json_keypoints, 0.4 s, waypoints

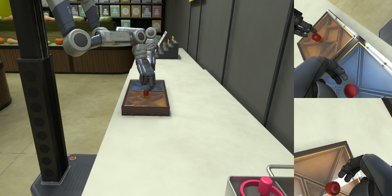R 474 -89 114, -15 21 -97, 57 -78 -26, 44, tips 14 17 124, 24 76 125, 6 76 125, -10 41 63, -22 40 57. L 472 141 114, 4 26 -97, 13 96 26, 43, tips 16 -17 124, 23 -76 125, 6 -76 125, -10 -41 64, -22 -40 57. Base. Camera 502 -1108 445, -2 93 -36, 100 3 1
{"right": {"points": [492.0, -113.5, 230.1, 455.6, -63.8, 122.2, 492.4, -113.6, 105.9], "thumb": [14.0, 17.4, 124.4], "index": [23.8, 76.4, 125.0], "middle": [5.8, 76.4, 124.7], "ring": [-9.8, 41.4, 63.0], "little": [-22.0, 40.1, 57.1]}, "left": {"points": [467.4, 110.0, 230.1, 475.7, 171.2, 122.5, 467.6, 110.5, 106.0], "thumb": [15.9, -17.3, 124.5], "index": [23.3, -75.5, 125.4], "middle": [6.1, -76.1, 125.2], "ring": [-9.8, -40.8, 63.6], "little": [-21.7, -39.8, 57.3]}, "base": [0.0, 0.0, 0.000]}

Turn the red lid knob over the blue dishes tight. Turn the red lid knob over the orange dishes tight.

{"right": {"points": [496.6, -127.6, 292.2, 451.1, -86.3, 184.3, 496.8, -127.6, 168.0], "thumb": [14.3, 17.7, 124.5], "index": [24.4, 77.0, 125.4], "middle": [5.8, 76.3, 124.7], "ring": [-9.8, 41.2, 65.3], "little": [-21.5, 39.6, 58.4]}, "left": {"points": [472.5, 128.2, 291.8, 470.7, 190.2, 184.2, 472.8, 128.1, 167.6], "thumb": [15.2, -16.9, 124.5], "index": [23.3, -75.7, 125.5], "middle": [5.5, -75.9, 125.4], "ring": [-9.8, -40.7, 65.9], "little": [-21.4, -39.5, 58.8]}, "base": [-0.1, 0.0, 0.000]}
